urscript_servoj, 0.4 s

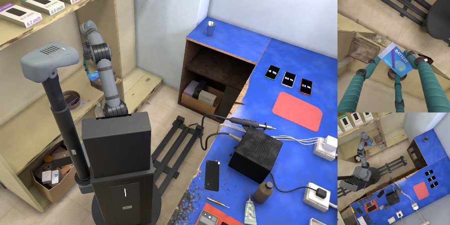R joints -1 -12 28 72 -28 95 -134, 613 92 804, 2 1 -100, -88 -47 -2, 81. Torso joints 488. Base. Camera -663 -10 1835, 64 -19 -74, -22 -97 7
servoj([-0.0090, -0.2102, 0.4837, 1.2531, -0.4937, 1.6605, -2.3436])
rq_move(94)
set_torso([0.488])
set_base([0.000, 0.000, 0.0000])

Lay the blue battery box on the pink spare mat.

servoj([0.0300, -0.2088, 0.3825, 1.3579, -0.4982, 1.6671, -2.3341])
rq_move(111)
set_base([0.000, 0.000, -0.0001])
